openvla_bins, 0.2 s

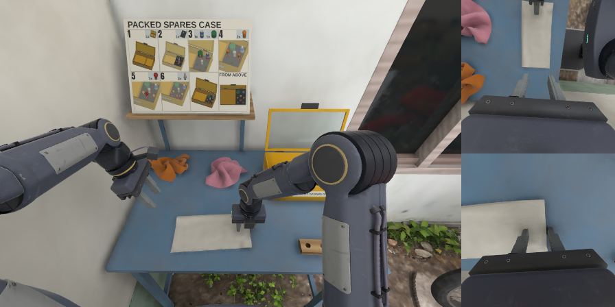R 54 276 721, -6 75 66, 100 2 6, 40. L -222 126 559, 30 72 63, 0 66 -75, 40. Base. Head 0 41. Camera 697, 0 -75 -66

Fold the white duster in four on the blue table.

126 128 128 129 129 127 80 128 128 128 128 128 128 93 128 128 128 128 128
